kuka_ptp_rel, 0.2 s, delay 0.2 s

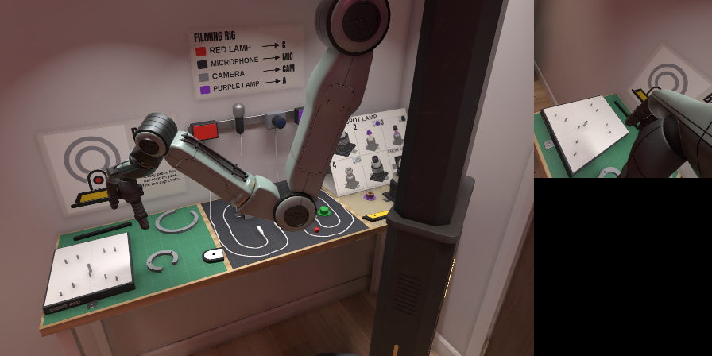R joints -40 10 121 -26 -98 36, 520 272 1039, 6 5 -100, 99 -10 6, 81, tips 20 -13 147, 20 121 150, 8 53 90, -14 48 80. Torso joints 742. Base. Camera -188 690 1493, 51 -74 -45, -83 -55 -3

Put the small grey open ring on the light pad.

PTP_REL {A1 -0.13, A2 -0.03, A3 0.08, A4 -0.11, A5 -0.06, A6 0.05}
GRIP(80.9)
SET_base({forward 28.1, left -0.3, turn_left -1.36})
